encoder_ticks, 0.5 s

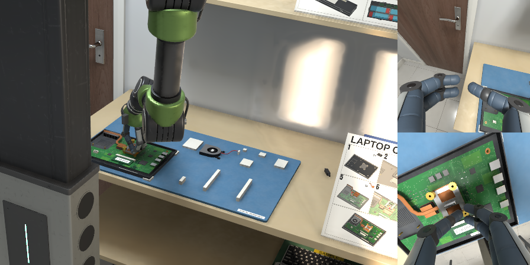R joints -34 7 78 26 -57 133, 444 73 898, -2 -5 -100, -29 -95 6, 1, tips 0 -10 145, 12 8 147, -12 7 146. L joints 42 -13 129 57 -96 58, 461 371 1152, 71 15 -68, 18 -98 -2, 12, tips 0 15 129, 12 -14 130, -12 -14 131. Torso joints 819. Base. Camera -997 -737 1854, 82 33 -47, 41 -91 7
1656,2123,2939,2346,1396,3557,1,0,-10,145,12,8,147,-12,7,146,2525,1906,3518,2692,952,2705,12,0,15,129,12,-14,130,-12,-14,131,819,0,0,2048

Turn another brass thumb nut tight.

1621,2102,2966,2130,1494,3956,0,0,-3,143,12,4,145,-12,5,145,2524,1905,3518,2692,952,2706,13,0,15,129,12,-14,130,-12,-14,130,819,0,0,2048
